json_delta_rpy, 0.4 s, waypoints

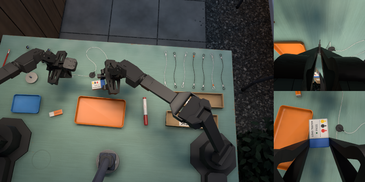R 336 50 90, -8 47 -88, 98 22 3, 39. L 361 206 90, -7 -35 -93, 99 -12 -3, 4. Camera 10 -112 1086, 29 1 -96, 7 -100 1

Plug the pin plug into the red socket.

{"right": {"position": {"x": -8.4, "y": 14.6, "z": 15.5}, "grip": 0.45}, "left": {"position": {"x": 12.7, "y": -34.9, "z": 11.1}, "rotation": {"roll": -0.1, "pitch": 20.8, "yaw": 32.9}, "grip": 0.00}}
